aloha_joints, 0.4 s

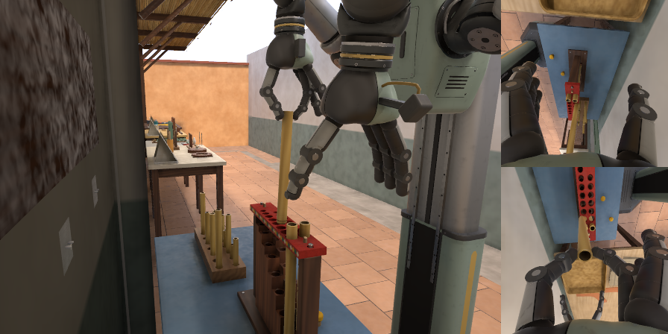R joints 125 -4 -107 94 -68 34 9, 446 101 546, 0 0 -100, -100 0 0, 17, tips 0 -18 145, 23 84 142, 0 17 147, -23 85 142. L joints 127 64 -130 110 -73 20 -47, 476 357 460, -1 -17 -99, 100 -1 -1, 126, tips 0 76 145, 23 -74 147, 0 -74 147, -23 -74 147. Torso joints 930. Base. Camera 728 721 567, -30 -93 -20, -95 31 0
[2.208, 1.114, -2.262, 1.913, -1.272, 0.344, -0.821, 1.00, 0.000, 0.076, 0.145, 0.023, -0.074, 0.147, 0.000, -0.074, 0.147, -0.023, -0.074, 0.147, 2.181, -0.070, -1.861, 1.634, -1.183, 0.585, 0.166, 0.14, 0.000, -0.018, 0.145, 0.023, 0.084, 0.142, 0.000, 0.017, 0.147, -0.023, 0.085, 0.142, 0.930, 0.000, 0.000, 0.000]

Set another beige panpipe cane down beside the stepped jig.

[2.208, 1.114, -2.262, 1.912, -1.272, 0.345, -0.823, 1.00, 0.000, 0.076, 0.145, 0.023, -0.074, 0.147, 0.000, -0.074, 0.147, -0.023, -0.074, 0.147, 2.180, -0.078, -1.860, 1.626, -1.182, 0.585, 0.167, 0.02, 0.000, -0.013, 0.143, 0.023, 0.083, 0.143, 0.000, 0.008, 0.144, -0.023, 0.085, 0.142, 0.930, 0.000, 0.000, 0.000]
